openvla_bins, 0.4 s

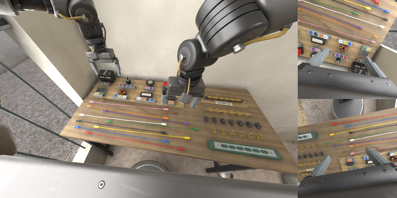R 119 19 407, 0 63 78, -100 -7 5, 110. L -219 -142 535, 0 63 78, -100 -6 5, 110. Base. Camera 577, 0 -63 -78

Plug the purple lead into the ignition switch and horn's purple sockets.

128 128 128 128 128 128 255 128 128 128 128 128 128 255 128 128 167
